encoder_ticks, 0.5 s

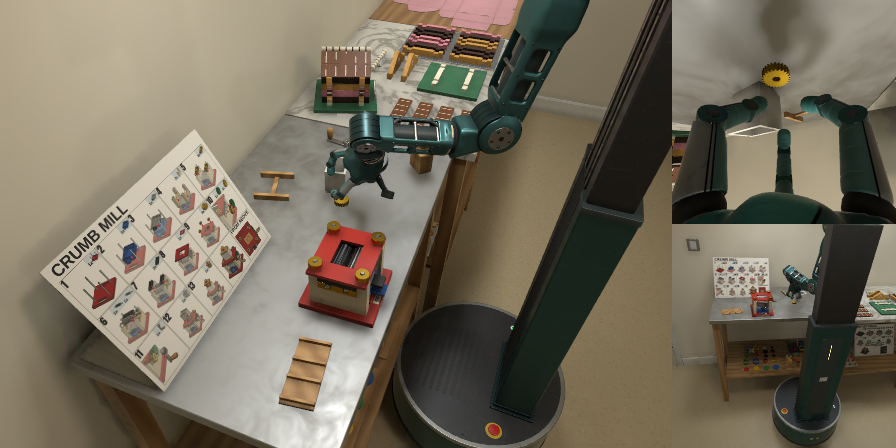R joints -29 4 94 -30 -111 -7, 453 79 927, 58 -14 -80, 67 64 38, 46, tips 0 -31 153, 27 16 152, -27 16 152. Torso joints 837. Base. Camera 89 965 1700, 28 -67 -69, -92 -39 0
1721,2099,3119,1710,786,1971,46,0,-31,153,27,16,152,-27,16,152,837,0,0,2048

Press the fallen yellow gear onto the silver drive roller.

1689,2104,3076,1643,798,1980,47,0,-32,153,27,15,153,-28,16,152,837,0,0,2048
